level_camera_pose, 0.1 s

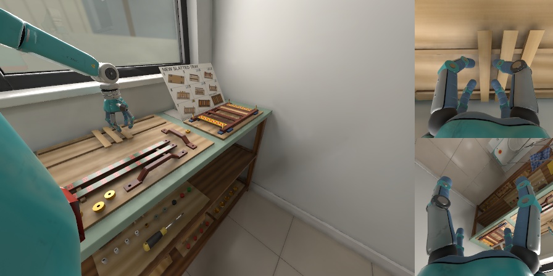R 291 -63 144, 0 100 0, -74 0 67, 126, tips 0 -73 123, 72 0 123, 0 72 123, -72 0 123. L -375 278 546, -1 100 -1, 6 -1 -100, 46, tips 0 30 123, 30 0 123, 0 -30 124, -30 0 124. Base. Head 42 32. Camera 331, 0 53 85, 100 0 0
R573484286500600500426500567126t500500500i500500500m500500500r500500500 L406570387499600499506499400046t500500500i500500500m500500500r500500500 B500500500 E500500

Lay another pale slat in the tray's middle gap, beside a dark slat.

L406572387499600499506499400047t500499500m500501500
